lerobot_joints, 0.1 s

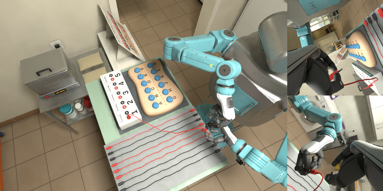R joints 109 18 -66 114 76 -79 16, 414 48 1201, 41 -3 -91, 24 97 8, 14, tips 15 26 124, 15 67 125, 6 43 74. L joints 41 32 -20 126 93 -69 -101, 433 48 1103, 66 -66 -36, 71 71 -1, 1, tips 18 -34 107, 19 -56 108, 6 -45 63. Torso joints 303. Base. Camera 757 87 1896, -22 -39 -89, -83 56 -3
{"right_j1.pos": 108.6, "right_j2.pos": 18.2, "right_j3.pos": -65.6, "right_j4.pos": 114.4, "right_j5.pos": 76.2, "right_j6.pos": -79.3, "right_j7.pos": 16.2, "right_grip.pos": 14, "right_thumb_x.pos": 14.9, "right_thumb_y.pos": 26.5, "right_thumb_z.pos": 124.1, "right_index_x.pos": 15.4, "right_index_y.pos": 67.2, "right_index_z.pos": 125.4, "right_middle_x.pos": 6.5, "right_middle_y.pos": 43.4, "right_middle_z.pos": 74.0, "left_j1.pos": 41.0, "left_j2.pos": 31.8, "left_j3.pos": -20.2, "left_j4.pos": 125.6, "left_j5.pos": 93.4, "left_j6.pos": -68.8, "left_j7.pos": -100.7, "left_grip.pos": 2, "left_thumb_x.pos": 17.9, "left_thumb_y.pos": -34.0, "left_thumb_z.pos": 106.8, "left_index_x.pos": 18.6, "left_index_y.pos": -55.6, "left_index_z.pos": 107.8, "left_middle_x.pos": 6.4, "left_middle_y.pos": -45.2, "left_middle_z.pos": 62.6, "t1.pos": 303.2, "forward.pos": 0.0, "left.pos": 0.0, "turn_left.pos": 0.0}

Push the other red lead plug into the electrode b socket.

{"right_j1.pos": 106.0, "right_j2.pos": 18.5, "right_j3.pos": -67.4, "right_j4.pos": 115.7, "right_j5.pos": 73.0, "right_j6.pos": -77.8, "right_j7.pos": 17.1, "right_grip.pos": 15, "right_thumb_x.pos": 14.8, "right_thumb_y.pos": 26.6, "right_thumb_z.pos": 124.0, "right_index_x.pos": 14.9, "right_index_y.pos": 67.4, "right_index_z.pos": 125.2, "right_middle_x.pos": 6.4, "right_middle_y.pos": 43.5, "right_middle_z.pos": 74.2, "left_j1.pos": 41.0, "left_j2.pos": 31.8, "left_j3.pos": -20.1, "left_j4.pos": 125.6, "left_j5.pos": 93.4, "left_j6.pos": -68.8, "left_j7.pos": -100.7, "left_grip.pos": 0, "left_thumb_x.pos": 17.7, "left_thumb_y.pos": -45.9, "left_thumb_z.pos": 100.8, "left_index_x.pos": 21.6, "left_index_y.pos": -43.6, "left_index_z.pos": 99.3, "left_middle_x.pos": 6.4, "left_middle_y.pos": -45.3, "left_middle_z.pos": 63.4, "t1.pos": 303.2, "forward.pos": 0.1, "left.pos": 0.0, "turn_left.pos": 0.0}
